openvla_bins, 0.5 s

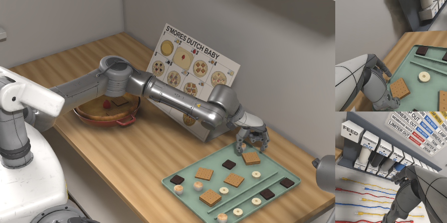R 449 272 1223, 1 82 57, 97 -15 19, 104, tips 9 -10 133, 25 112 135, 7 113 135, -11 113 131. L 280 124 1766, 1 82 57, -98 12 -16, 38, tips 13 -14 134, 16 -88 135, 7 -47 80, -11 -43 71. Base. Camera 1163, -1 -82 -57

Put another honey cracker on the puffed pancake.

128 128 128 128 128 128 255 128 128 128 128 128 128 128 128 128 128 128 128 128 145 140 128 128 128 94 128 128 128 128 128 128 128 128 128 128 128 128 128 128 128
